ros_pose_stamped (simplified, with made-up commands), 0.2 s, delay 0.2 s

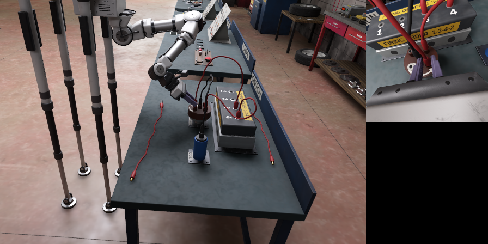R 621 -286 906, 78 -1 -62, -1 -100 1, 21. Base. Camera 567 -1422 1502, 1 85 -53, 100 3 6
pose: {position: {x: 0.6210, y: -0.2864, z: 0.9060}, orientation: {x: 0.901, y: -0.001, z: 0.435, w: 0.004}}
gripper: {position: 0.0209}
base: {forward: 0.0000, left: 0.0000, turn_left: 0.000}

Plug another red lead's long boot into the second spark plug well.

pose: {position: {x: 0.5642, y: -0.2852, z: 0.9318}, orientation: {x: 0.912, y: -0.010, z: 0.411, w: 0.007}}
gripper: {position: 0.0299}
base: {forward: -0.0001, left: -0.0002, turn_left: 0.000}
